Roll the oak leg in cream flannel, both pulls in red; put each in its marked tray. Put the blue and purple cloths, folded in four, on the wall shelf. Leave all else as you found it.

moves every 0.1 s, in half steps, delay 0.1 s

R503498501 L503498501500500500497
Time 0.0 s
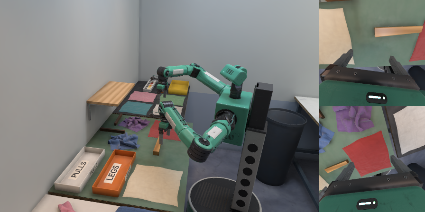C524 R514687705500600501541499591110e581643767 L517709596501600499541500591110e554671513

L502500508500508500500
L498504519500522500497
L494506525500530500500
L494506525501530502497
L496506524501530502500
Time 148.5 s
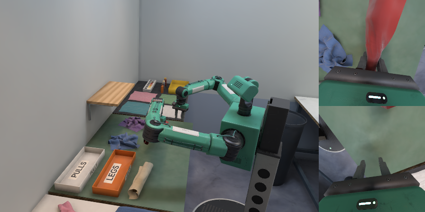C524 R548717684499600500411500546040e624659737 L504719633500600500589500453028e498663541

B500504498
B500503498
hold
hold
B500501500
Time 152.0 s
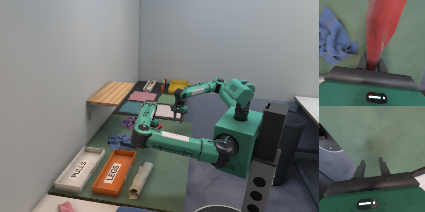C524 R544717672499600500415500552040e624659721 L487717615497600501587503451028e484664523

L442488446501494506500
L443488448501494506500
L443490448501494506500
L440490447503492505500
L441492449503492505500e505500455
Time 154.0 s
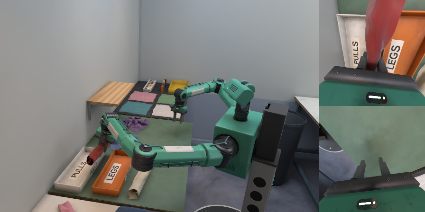C524 R544717672500600500415500552040e624659721 L422715569474596506593527473028e488668488

L440500469504494507500
L441502471504494507500
L439504472503496510500
L439506472503496510500
L440504474504494507500
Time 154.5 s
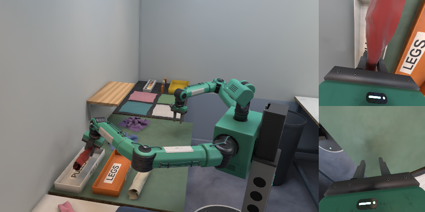C524 R544717672499600500415499552040e624659721 L404717560467594507591534478028e487670489

L445504478504494507500
L467502487
hold
hold
hold
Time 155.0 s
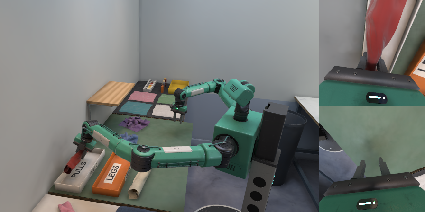C524 R544717672500600500415500552040e624659721 L396718557463593508591537481028e487671492

L502496499
hold
L498504501500500504500
L492518502502498508500
L489528501503498510500e498512501
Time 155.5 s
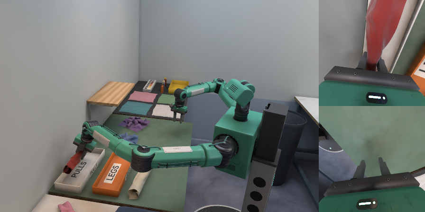C524 R544717672499600500415500552040e624659721 L394720557461592508590540482027e487672491

L487528502502500513500e501512497
L490524503503500514500e497512499
L495524503502498513500
L496522502504498512500
L498522501503500510500
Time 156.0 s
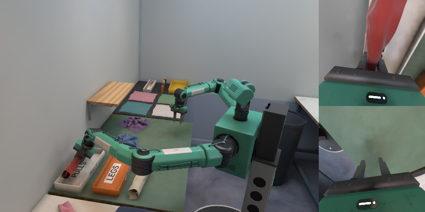C524 R544717672500600500415500552040e624659721 L392728558450586509585550484027e487675489

L500520500502500508500
L502516499502500508500
L502516499501500511500
L503516501501500511500
L502516499502500508500
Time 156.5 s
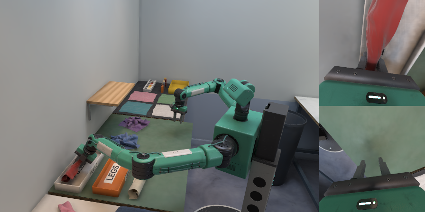C524 R544717672500600500415500552040e624659721 L391735558442581511580559485027e488678486

L502514499502500508500
L503508501502500508500
L503502501
hold
hold
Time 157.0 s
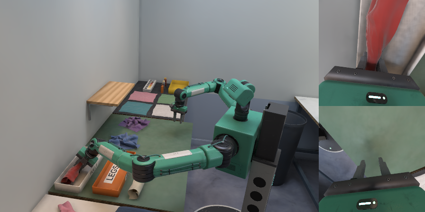C524 R544717672500600500415500552040e624659721 L391737558439579511577562485027e488680485

hold
hold
L503494501
L504494503
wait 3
L506494499499500498500
L508494498499500494500
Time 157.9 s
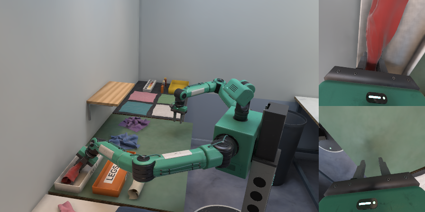C524 R544717672500600500415500552040e624659721 L391737558440579511577562485027e488680485

L506494499499500494500
L506496499499500494510
L508496498499500494507
L508496498499500494509
L506496499498500492500
